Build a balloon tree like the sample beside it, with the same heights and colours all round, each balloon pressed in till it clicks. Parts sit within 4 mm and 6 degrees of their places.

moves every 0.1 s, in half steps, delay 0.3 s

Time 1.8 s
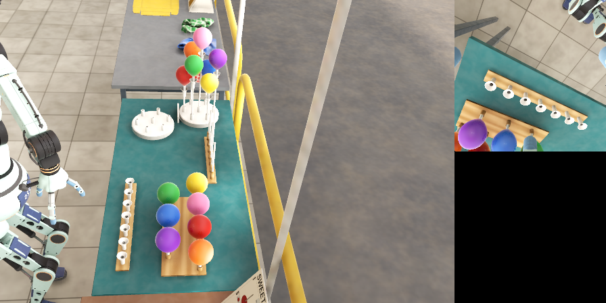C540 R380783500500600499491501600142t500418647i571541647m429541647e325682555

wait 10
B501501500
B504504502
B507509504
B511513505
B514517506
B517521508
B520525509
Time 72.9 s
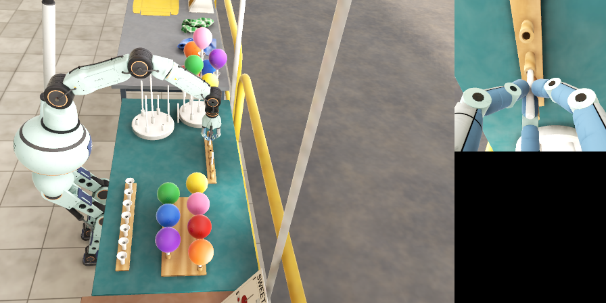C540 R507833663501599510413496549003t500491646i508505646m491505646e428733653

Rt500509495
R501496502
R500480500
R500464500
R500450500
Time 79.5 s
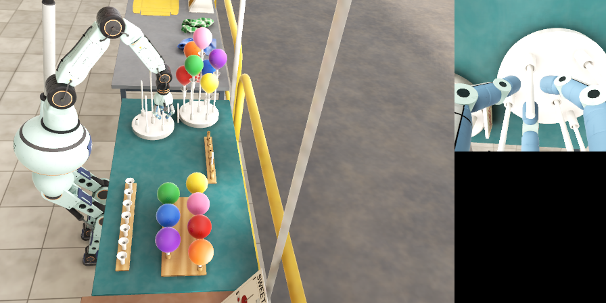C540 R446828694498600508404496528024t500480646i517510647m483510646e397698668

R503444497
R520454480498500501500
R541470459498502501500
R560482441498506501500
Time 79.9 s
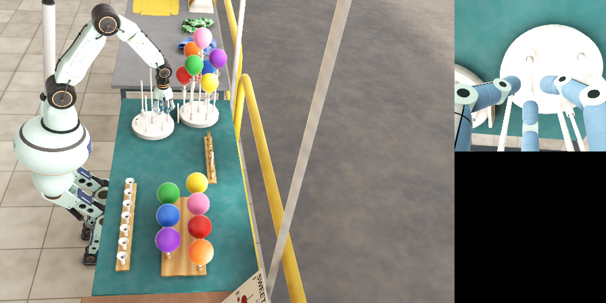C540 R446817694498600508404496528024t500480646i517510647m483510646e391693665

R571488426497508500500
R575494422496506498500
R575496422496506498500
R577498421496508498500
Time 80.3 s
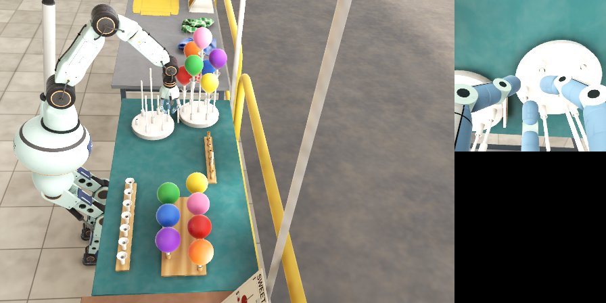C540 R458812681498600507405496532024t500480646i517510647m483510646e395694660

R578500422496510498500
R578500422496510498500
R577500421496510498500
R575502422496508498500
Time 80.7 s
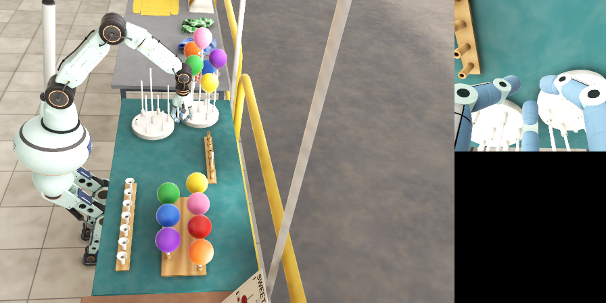C540 R475811664499600505407497538024t500480646i517510647m483510646e404701655

R577506423496508498500
R577508423496508498500
R575510422496508498500
R568516428496506498500
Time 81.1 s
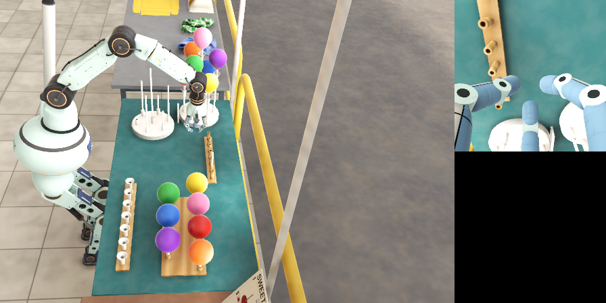C540 R492812646499600502410498544024t500480646i517510647m483510646e415711648

R558520439497504497500
R540524460497504497500
R521524479
R509514492
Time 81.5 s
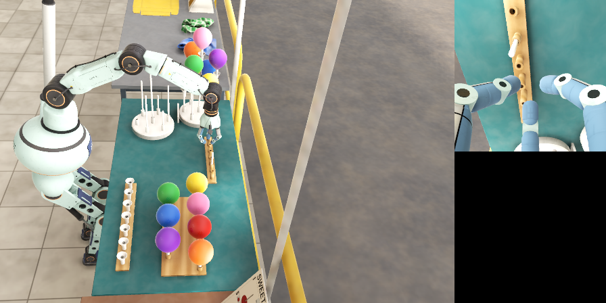C540 R507815631499600500412500548024t500480646i517510647m483510646e425727641

hold
R500500500
hold
R500504500
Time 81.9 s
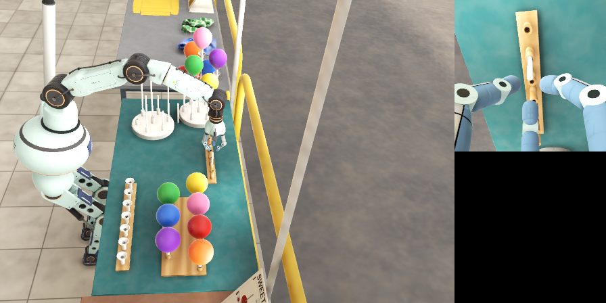C540 R510818628500600499413501549024t500480646i517510647m483510646e427732639

R500518500
R500536500502502499500
R502554499
R500560497t500504500i496497500m504498500
R499550498
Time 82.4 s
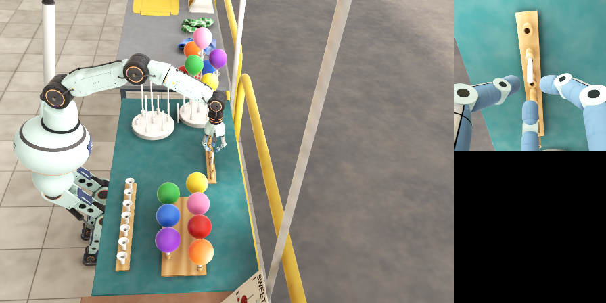C540 R510822628501600500413501550024t500480646i517510647m483510646e428733639

R498532501t500504500i496497500m504498500
R498516501t500504500i496497500m504497500
Rt500504500i496498500m504497500
Rt500504500i495498500
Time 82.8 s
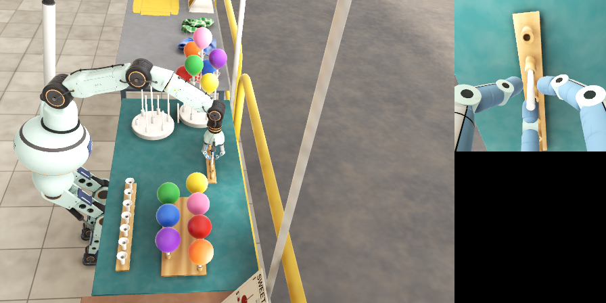C540 R510833627501600500413501550016t500484646i514508647m486508646e430738639

R500500500t500504500i495498500m504498500
Rt500504500i495497500m504498500
Rt500502500i499499499m502499500
Rt500503498i495496496m505497497
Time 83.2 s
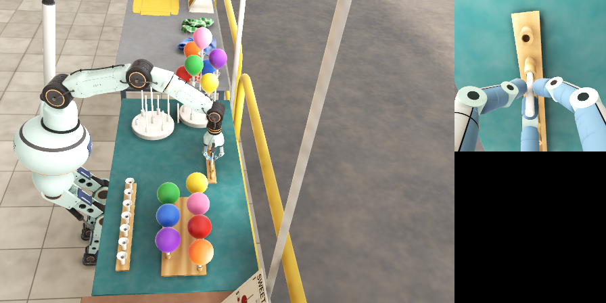C540 R510833627501600500413501550007t500488646i509506647m490506647e430738639

Rt500507496i490494493m510494494
Rt500510494i485492491m513492491
Ri486493492
Rm512493492
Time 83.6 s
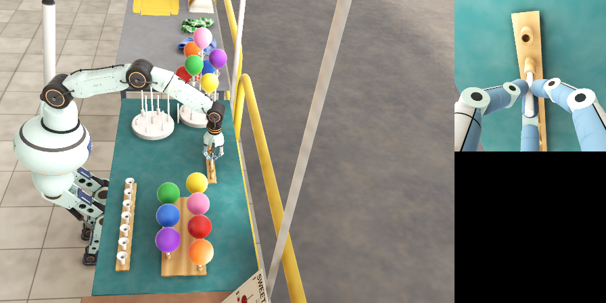C540 R510833627501600500413501550004t500489646i508504646m491505646e430738639

Ri487493492
R500496500
R500482500
R500464500
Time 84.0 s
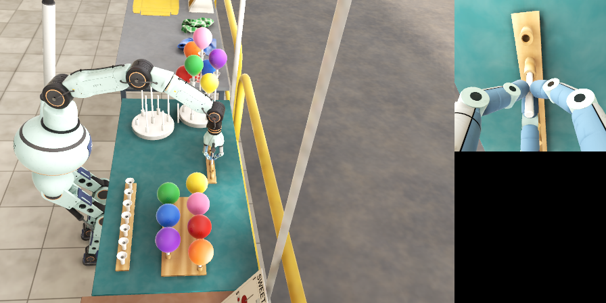C540 R510833627501600500413501550003t500490646i508504646m492505646e430738639

R500448500
R500440500
R502446499
R500460500
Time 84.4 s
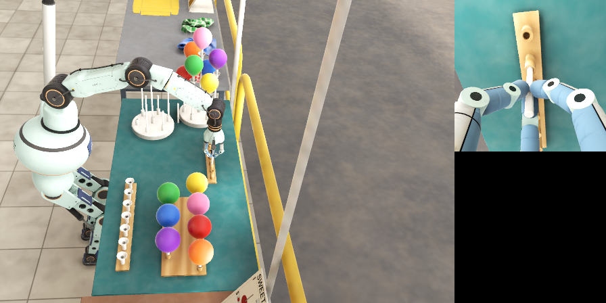C540 R510826628501600500413501550003t500490646i508504646m492505646e428735639

R500478500
hold
hold
hold
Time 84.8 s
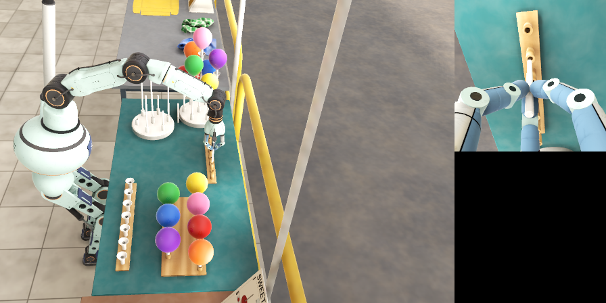C540 R510817627501600500413501550003t500490646i508504646m492505646e427731639

R481494503
R458488507
R433480511500498500500
R412476515
R402472518500498500500
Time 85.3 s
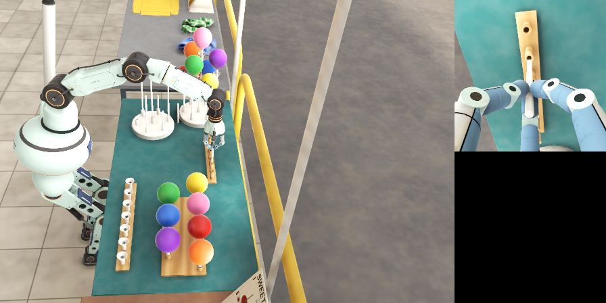C540 R507816628501600500413501550003t500490646i508504646m492505646e424725640

R399470521501496502500
R399470524500496503500
R400472525500496503500
R401470529
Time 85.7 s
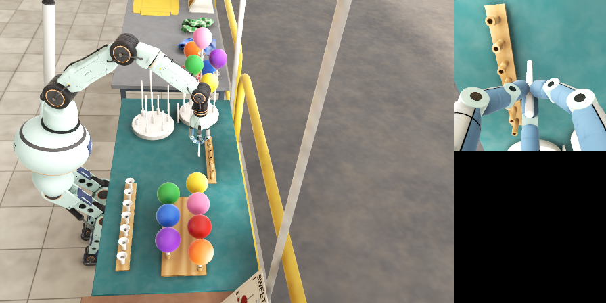C540 R488811631502600500413502548003t500490646i508504646m492505646e409705643

R404470533500496503500
R406470538500496503500
R407468543500496503500
R410468549501496502500
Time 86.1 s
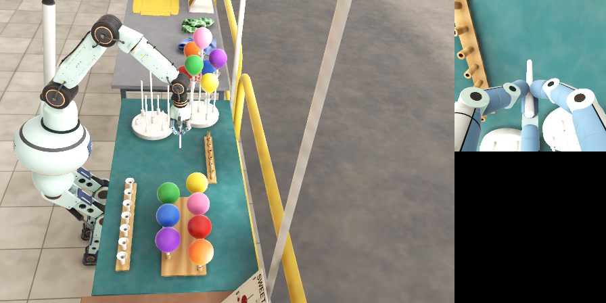C540 R466805637502600500411501546003t500490646i508504646m492505646e392691647

R414470553501496502500
R417468560500496503500
R423468567500496503500
R431468576501496502500
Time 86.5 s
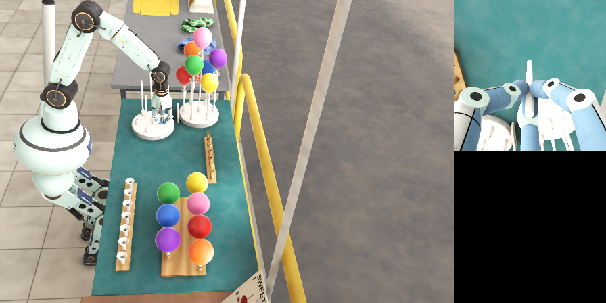C540 R446798647502600500410502543003t500490646i508504646m492505646e373682651

R439470582503496503500
R449472588503496503500
R456476596501496502500
R459488596501496502500
